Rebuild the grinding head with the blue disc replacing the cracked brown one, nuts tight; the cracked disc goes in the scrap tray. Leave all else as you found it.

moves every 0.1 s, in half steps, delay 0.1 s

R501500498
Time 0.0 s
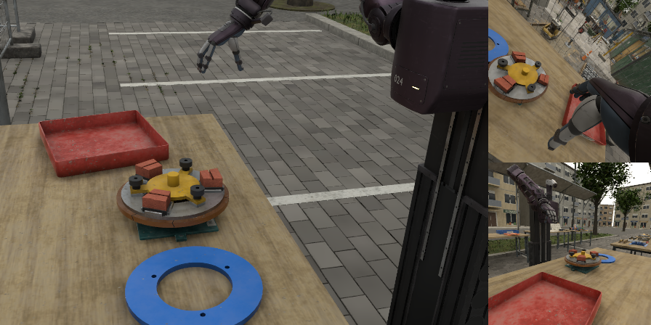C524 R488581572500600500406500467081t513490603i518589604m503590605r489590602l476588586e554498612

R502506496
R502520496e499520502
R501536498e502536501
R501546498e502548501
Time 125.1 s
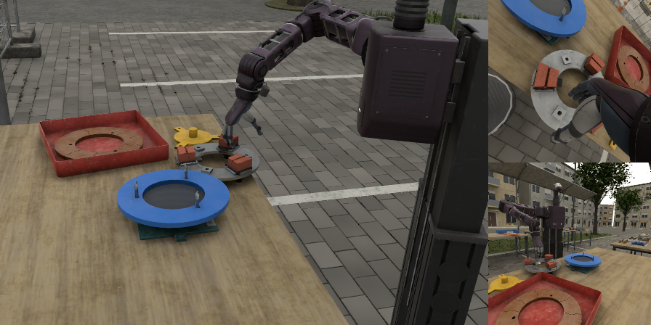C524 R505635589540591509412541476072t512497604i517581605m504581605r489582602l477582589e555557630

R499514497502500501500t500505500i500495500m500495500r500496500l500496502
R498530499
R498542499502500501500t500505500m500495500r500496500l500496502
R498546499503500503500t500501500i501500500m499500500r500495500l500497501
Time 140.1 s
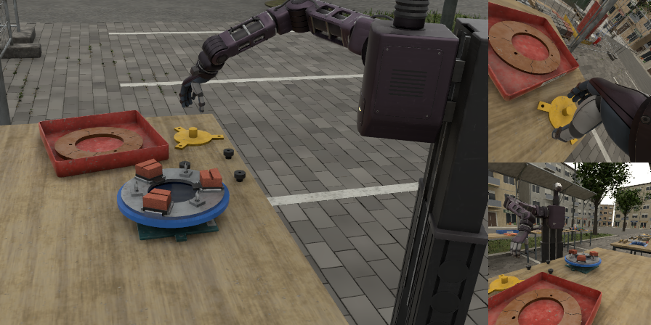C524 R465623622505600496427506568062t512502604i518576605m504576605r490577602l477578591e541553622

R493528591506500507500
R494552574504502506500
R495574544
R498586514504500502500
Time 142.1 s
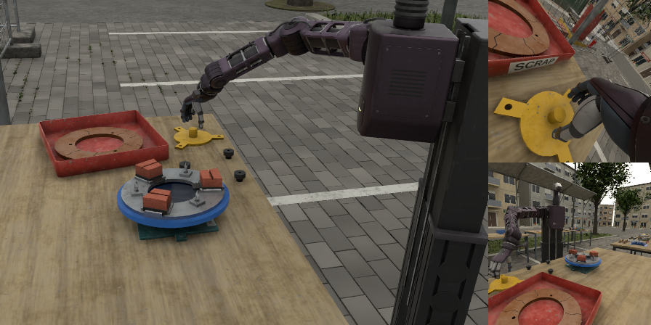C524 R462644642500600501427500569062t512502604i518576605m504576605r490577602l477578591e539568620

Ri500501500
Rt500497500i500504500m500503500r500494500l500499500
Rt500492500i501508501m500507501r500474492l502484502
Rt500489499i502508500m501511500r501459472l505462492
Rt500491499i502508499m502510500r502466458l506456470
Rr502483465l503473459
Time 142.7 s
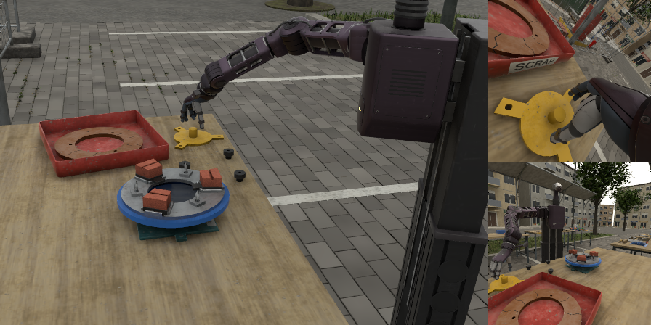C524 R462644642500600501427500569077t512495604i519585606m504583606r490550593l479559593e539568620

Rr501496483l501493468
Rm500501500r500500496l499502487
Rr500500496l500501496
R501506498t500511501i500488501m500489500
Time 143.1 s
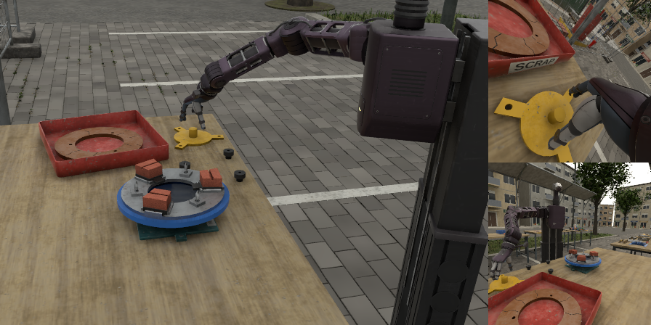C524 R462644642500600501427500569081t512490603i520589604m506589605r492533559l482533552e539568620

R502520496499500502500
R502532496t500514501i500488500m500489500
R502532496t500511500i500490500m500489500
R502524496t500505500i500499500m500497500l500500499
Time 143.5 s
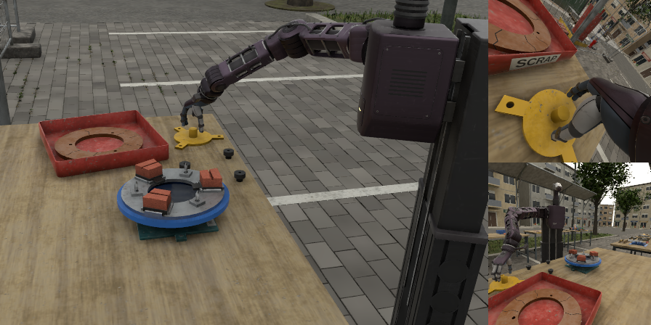C524 R462648642500600500427500569064t512501605i520576606m505578606r492533556l482533551e539571619

Rt501521498i499490500m500489498r500501498l500500498
R503500499500500500500t500503500i500499500m500498500r500501500l501500500
Rt501520497i499489499m500489498r500500499l500500499
Rt500493500i501501499m500500501r500500501l500500501
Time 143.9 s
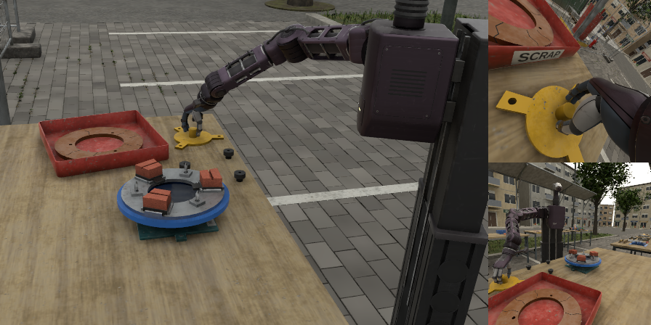C524 R462652642500600500427500569039t513517604i519568606m505569605r492534555l482533549e538573618

R502498496t500509500i501489499m500489500
Rt500496501i501489500m500489501
Rt500498500m500488500
Rt500500499m500494500
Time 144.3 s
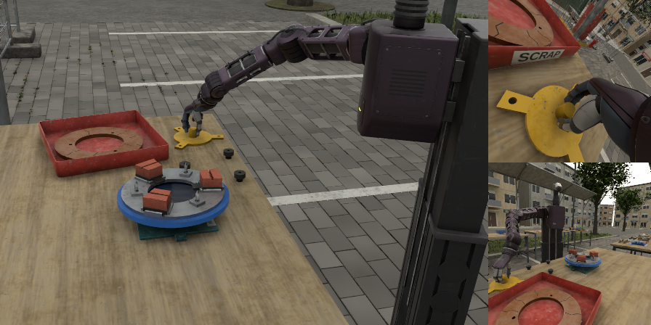C524 R463652642500600500427500569027t513520605i520559605m505560605r492534555l482533550e538573618

Rt500508499i499501500m500500499r500500499l500500499
Rt501515497i499499499m500498498r500500497l501500498
Rt501520495i499496498m499495497
Rt501516496i499493498m499492497l501500498
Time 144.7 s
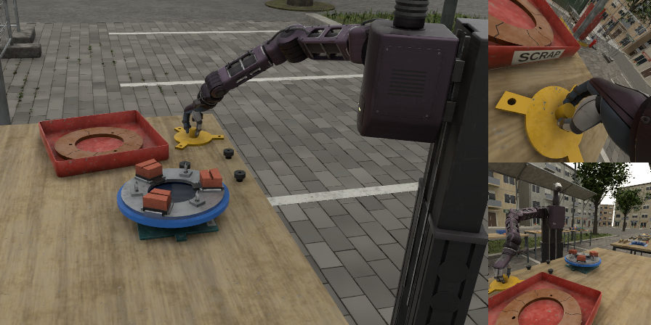C524 R463652642500600500427500569023t513521604i520556605m506557605r492534554l482533549e538573618

Rt501516496i499491498m499490497r500500498l501500498
Rm500490496r500500498
R501492498r500500498l500500498
R501486498r500500498l500500498
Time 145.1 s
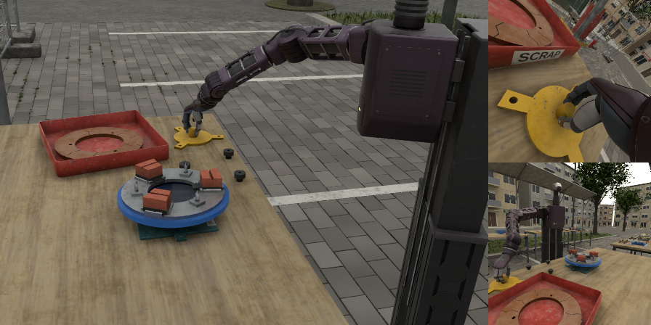C524 R462652642500600500427500569021t513522604i520556605m505556605r492534552l483533547e538573618

R501472498
R503454497i499493498r500500498l500500498e508468512
R503434497
R502412496
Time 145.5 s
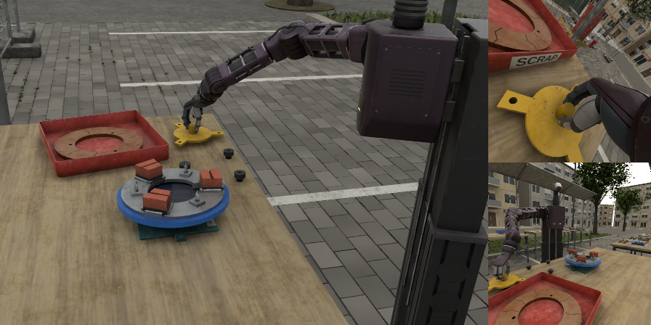C524 R462647642500600500427500569021t513522604i520555605m505556605r492534550l482533545e539570620

R503404497m500492497r500501499l500501499
R503406497
R502424496
R501444498
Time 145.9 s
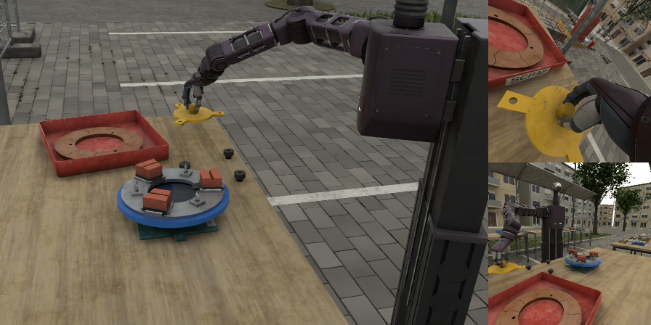C524 R463629642499600500427500569021t513522604i520555605m505556605r492534548l482534543e544560624

R501466498r499501499l500501500e502480501
R502482496
R502492496
hold
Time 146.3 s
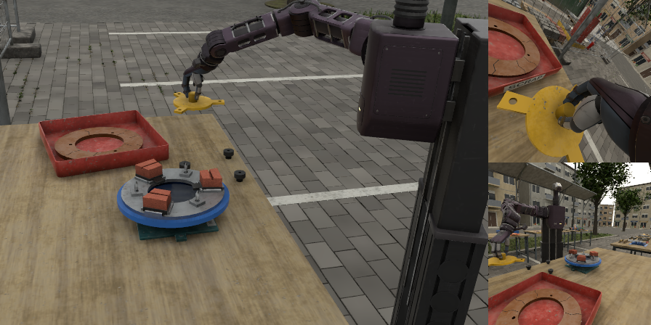C524 R462622642500600500427500569021t513522604i520555605m505556605r491535548l482534543e545556625

hold
hold
R502482490500498500500
R503472479500496500500
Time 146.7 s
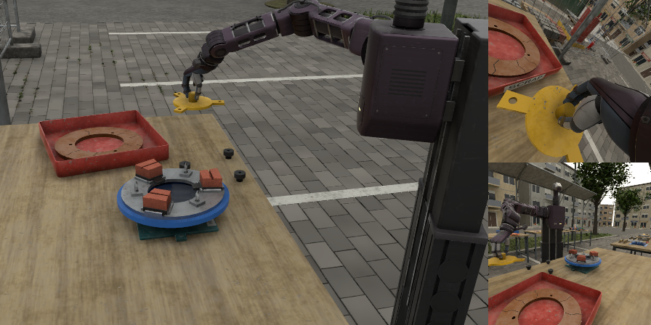C524 R463622642500600500427500569021t513522604i520555605m505556605r491535547l482535543e545556625

R503476451500488500500
R503488418500478500500
R503494398500472500500
R504496392500470500500e499488497
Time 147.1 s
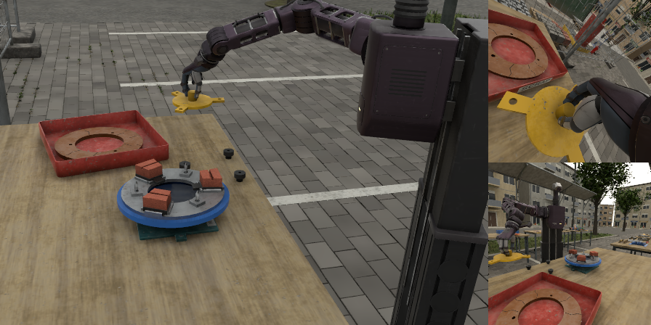C524 R463618633500600500421500562021t513522604i520555605m505556605r491535547l482535543e546554625

R504496392500470500500
R502496391498470499500
R503496393498470499500
R504496392498470499500e478496485
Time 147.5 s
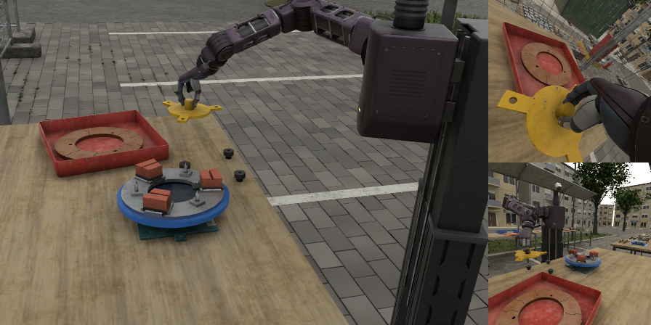C524 R463618610500600500410500544021t513522604i520555605m505556605r491535547l482535543e544552624

R504496392500470500500e473494481
R503496389500470500500e466490473
R504498392498470499500e465492471
R502496391498470499500
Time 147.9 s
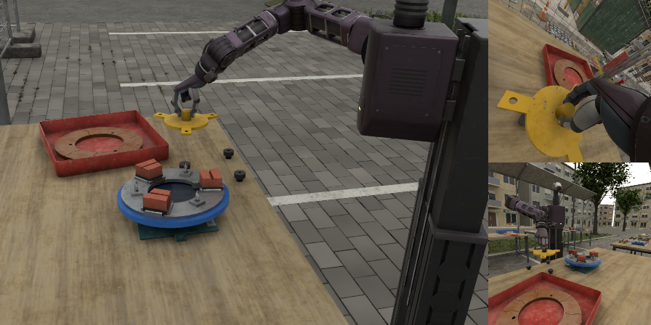C524 R463618588500600500403500523021t513522604i520555605m505556605r491535547l482535543e538551620

R503494393500470500500
R503496393499470502500
R504498392499470502500e460500457
R504496392498470499500e457496449
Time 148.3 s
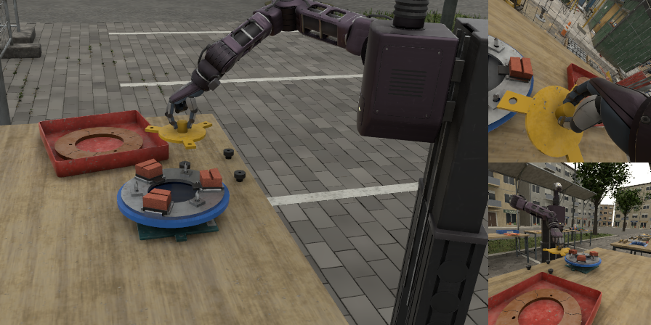C524 R463618565500600499400500501021t513522604i520555605m505556605r491535547l482535543e530551612

R503494393498472499500e460496448
R503496393500472500500e462496445
R504496392500470500500t502517495r500501499e461500438
R504498392500470500500e462502434
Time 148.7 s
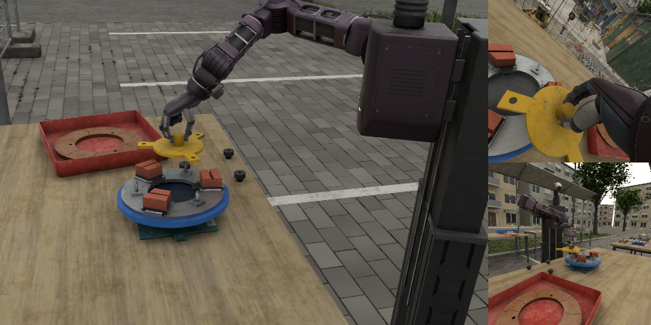C524 R464618543501600499402501480021t513522604i520555605m505556605r491535547l482535543e522550601

R502504400499472502500e470508442
R503512413497476501500e474512446
R504520444498484499500
R502524477
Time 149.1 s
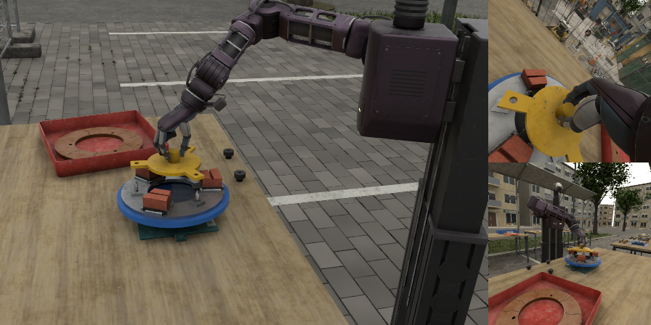C524 R464620522501600499408501460021t513522604i520556605m505556605r491536547l482535543e515552588

R503518495
hold
hold
R503496499
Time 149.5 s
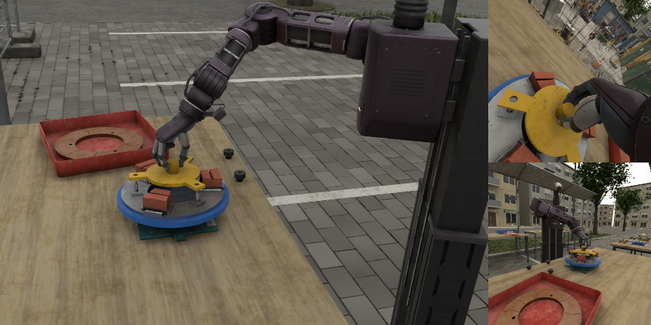C524 R464624519502600499409501458021t513522604i520556605m505556605r491536547l482535543e513555586

hold
hold
hold
R502498501
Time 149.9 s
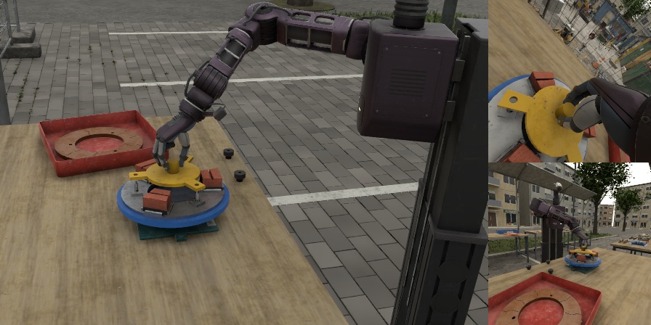C524 R464624519502600499409501458021t513522604i520556605m505556605r491536547l482535543e514555586

hold
hold
R502496496t500517495m500493498
hold
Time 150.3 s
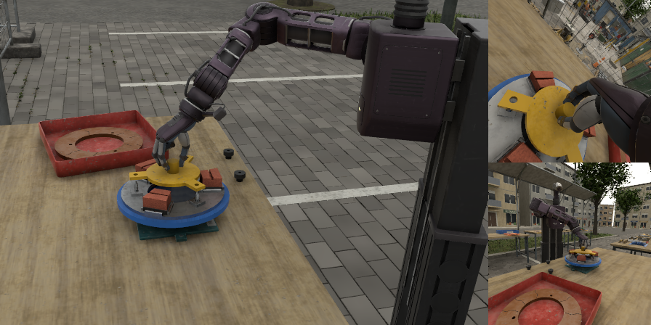C524 R464624520502600499409501458021t513522604i520556605m505556605r491536547l482535543e514555586

R502496496502498501500
R502498496502496501500
R503502497500496500500
R503506497500498500500
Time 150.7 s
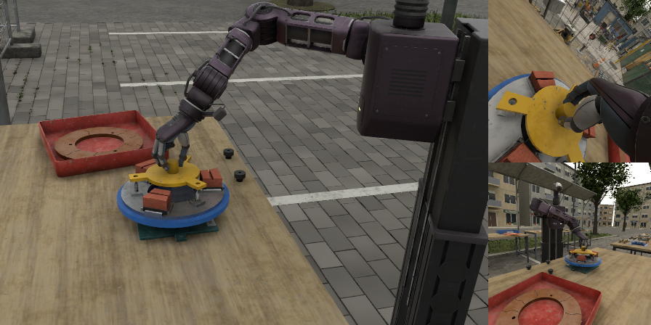C524 R464624519501600500410501457021t512523604i520556605m506557606r491536547l482535543e513555586

R503508499
R501510498
R501508498
R502508496
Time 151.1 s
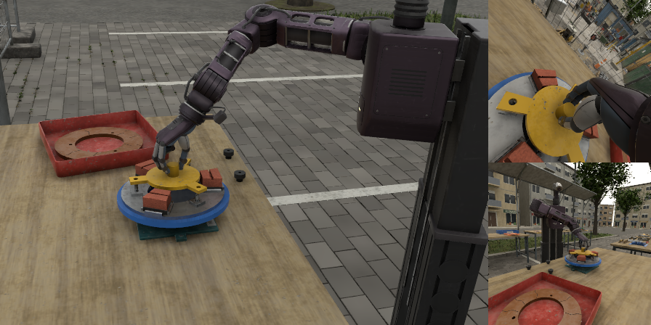C524 R464626519502600499410501456021t512523604i520556605m506557606r491536547l482535543e513556586

R503508497t502517495i498492497m499491497
R503510499
R503508499
R501506498
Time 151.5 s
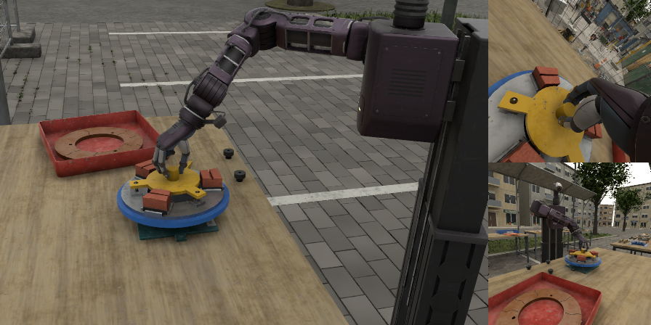C524 R464629519502600499410501456021t512523604i519556605m505557606r491536547l482535543e513558585

R502504496
R503504497
R503504497
R502504501
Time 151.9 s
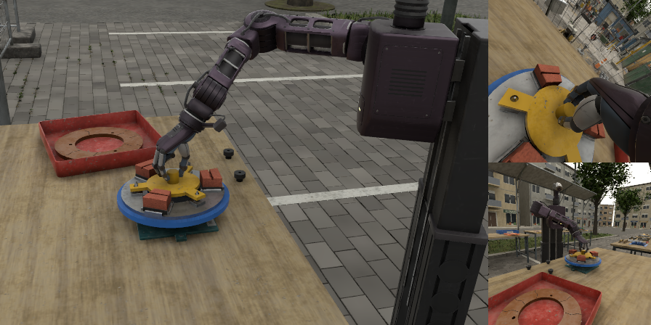C524 R464630519502600499410501456021t513523604i519556605m504556606r491536547l482535543e513560585

R500504500
R499502497
R500500496
R504500495
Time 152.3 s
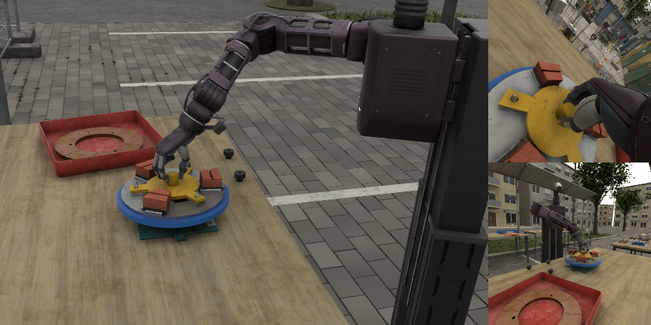C524 R464632519502600499410501456021t513523604i519556605m504556606r491536547l482535543e513561585

hold
R503500499
hold
hold
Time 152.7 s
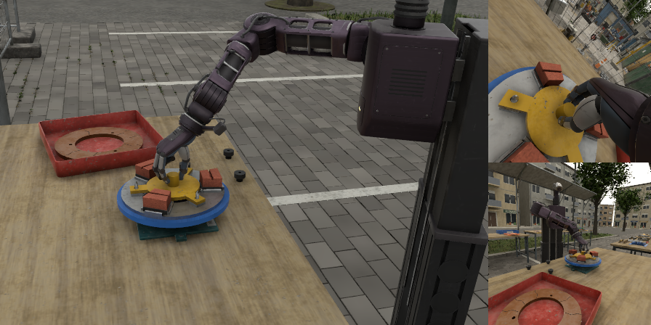C524 R464632519501600499410501456021t513523604i519556605m504556606r491536547l482535543e513561585

hold
hold
hold
R501502498t500509498i500496499m500496499
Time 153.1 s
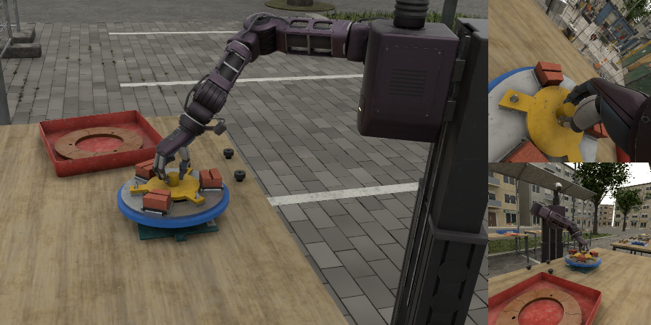C524 R464632519501600499410501456021t513523604i519556605m504556606r491536547l482535543e513561585

Rt501500500i500500501m500499500
Rt500498500i500502500m500502500
Rt500496500i500504500m500504500
Rt500490500i500511500m500511500r500500501l500500501
Rt500487499i500513500m500513499r500497503l500499503
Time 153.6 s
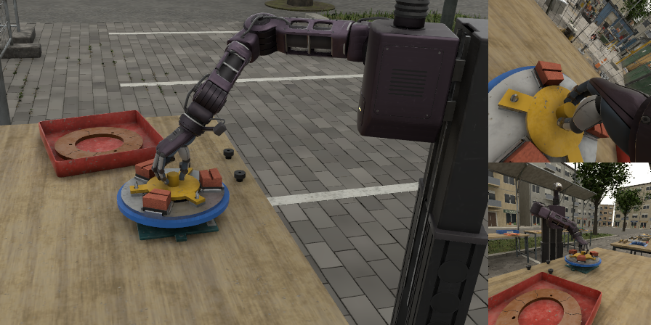C524 R464633519502600499410501456027t513519605i519559605m504559606r491536547l482535543e513561585

Rt500491500i500508500m501509499r500499504
Ri500503500r500498504l501499504
Rr500500505l500500503
hold
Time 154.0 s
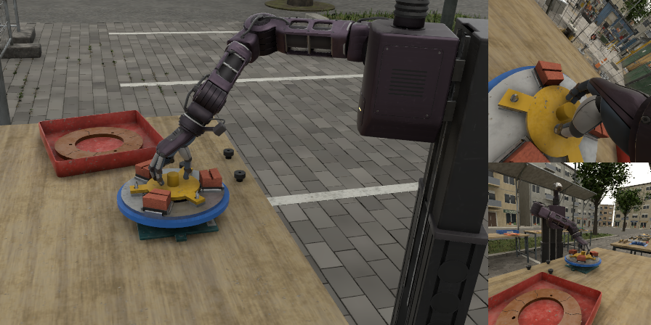C524 R464633519502600499410501456048t513509604i519569605m505570605r492534551l482533547e513561585

R503488499
R503470497r500500502l500500501
R512458512500498500500e509462519
R532460537500496500500
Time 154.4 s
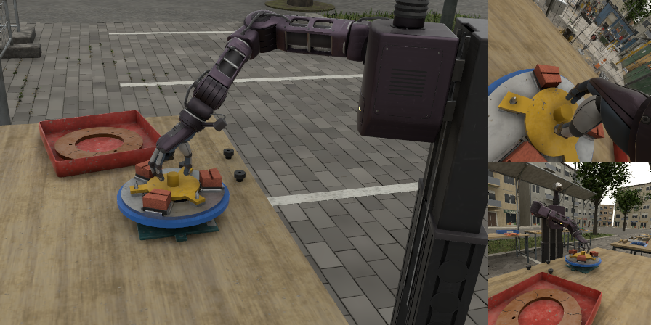C524 R464629519501600499410501455049t513509605i519569605m505570605r492534555l481534549e513559585

R550470563500494500500
R561484579500492500500
R568496587502490501500
R570500587502490501500e564490587
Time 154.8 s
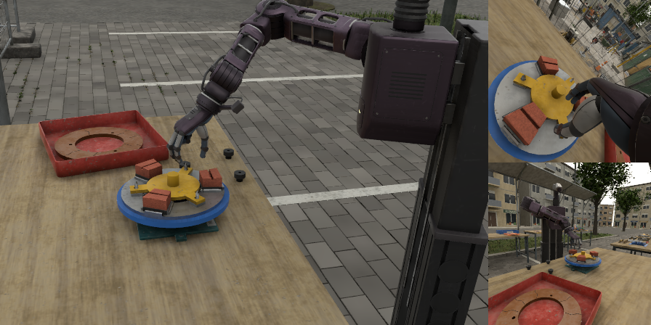C524 R474624533501600499413500451049t513509605i519569605m505570605r492534556l481534549e520554599

R570502587500490500500e574488587
R569502585500490500500e580494579
R570502587500490500500e592494578
R568502587500490500500e598500569
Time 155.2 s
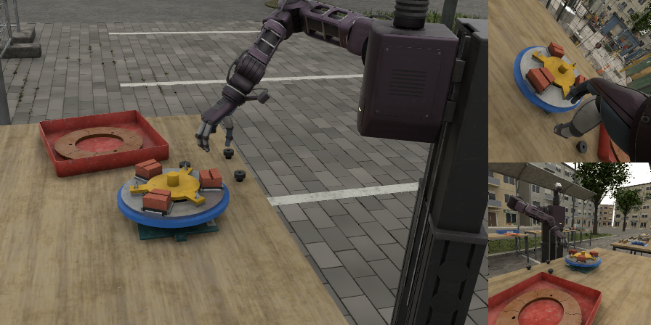C524 R489624552500600499416499445049t513509605i519569605m505570605r492534556l481534549e535552617

R562520580500492500500e598526561
R550550563503494499500e578548545
R534576542503496499500
R513592519
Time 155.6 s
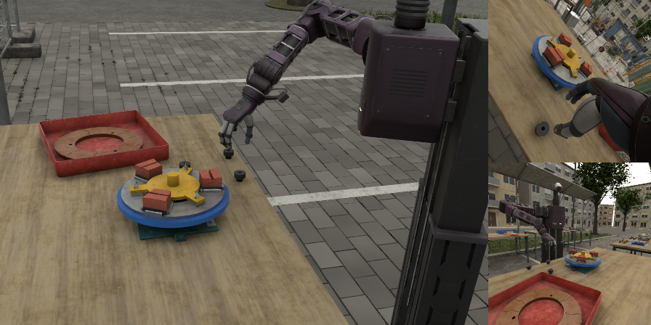C524 R501631568499600500420499441049t513509605i519569605m505570605r492534556l481534549e555557630

R503584503
R499562497
R502534496
R502514496
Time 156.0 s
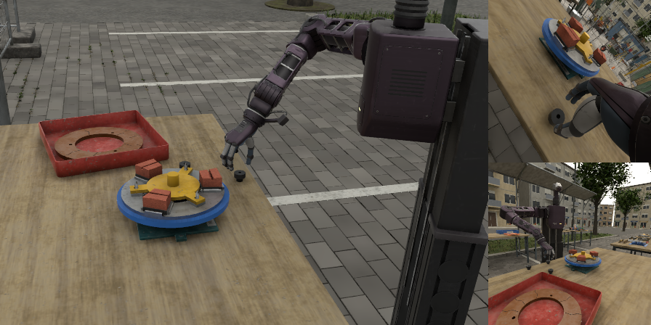C524 R502646570500600500420500440049t513509605i519569605m505570605r492534556l481534549e555567630

hold
hold
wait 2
R504510502
R506520505498498499500
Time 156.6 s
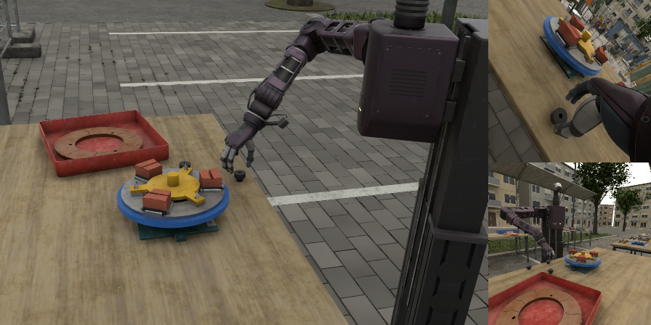C524 R502647569499600500420500440049t513509605i519569605m505570605r492534556l481534549e554569629

R505526504
R502524501
R501516498
hold
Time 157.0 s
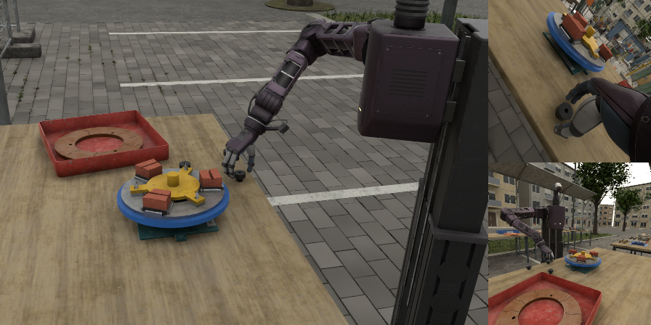C524 R502652571500600499420499440049t513509605i519569605m505570605r492534556l481534549e554571629

hold
hold
Rt500512500i500488500m500488500l501499501
hold
Rt500511500i500488500m500488500
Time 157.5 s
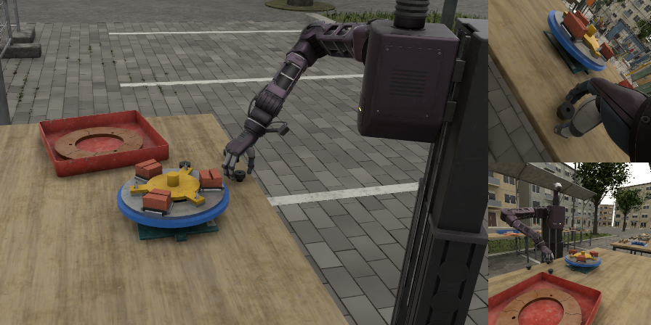C524 R502653571500600499420499440044t513510605i520567605m505568605r492534556l482533549e554572629

Rt500504500i500497500m500495500
Rt500500499m500501500
Rt501507498i500497499m500498499r500500499l500500499
Rt501514496i499493498m500495498r500500497l500500498
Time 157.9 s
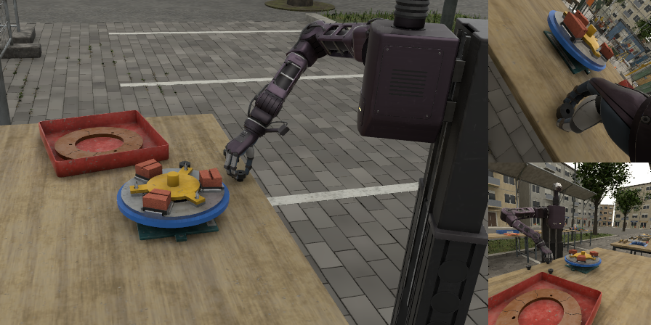C524 R502653571500600499420499440027t513518605i520558606m505558605r492534556l482533550e554572629

Rt501518495i499491497m500492497l501500498
Rl501500498
Ri499491498m499492498r500500498l501500498
R499496497r500500498
